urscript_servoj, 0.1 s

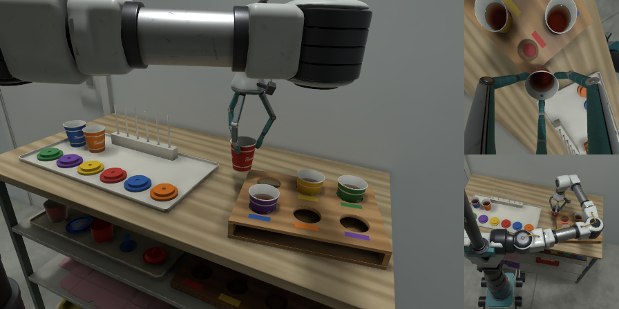R joints 98 81 -97 99 -89 89 90, 450 -438 149, 0 1 -100, -32 95 1, 60, tips 0 -36 199, 32 19 199, -32 19 199. Torso joints 373. Base. Camera -289 -568 478, 88 19 -43, 23 -97 5
servoj([1.7117, 1.4120, -1.6972, 1.7294, -1.5537, 1.5502, 1.5661])
rq_move(167)
set_thumb([0.000, -0.036, 0.199])
set_index([0.032, 0.019, 0.199])
set_middle([-0.032, 0.019, 0.199])
set_torso([0.373])
set_base([0.000, 0.000, 0.0000])

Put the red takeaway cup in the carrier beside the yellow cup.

servoj([1.6984, 1.4935, -1.6798, 1.6488, -1.5676, 1.5595, 1.4053])
rq_move(189)
set_thumb([0.000, -0.030, 0.198])
set_index([0.024, 0.013, 0.198])
set_middle([-0.025, 0.013, 0.197])
